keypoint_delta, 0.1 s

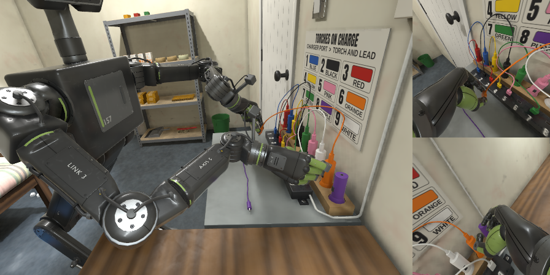R 251 313 434, 89 36 27, 33 -12 -94, 10, tips 18 29 106, 18 65 108, 7 44 74, -10 40 66, -21 39 59. L 160 320 686, 39 89 -25, -51 -2 -86, 4, tips 12 -33 125, 15 -60 126, 7 -44 64, -10 -42 57, -22 -41 51. Base. Camera 1241, -5 44 90, 99 11 0

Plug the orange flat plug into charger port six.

R479491470487513510490511522t500500500i500500500m500500500r500500500l500500500 L500508483518494506511493500t502490497i502510497m500500500r500500500l500500500
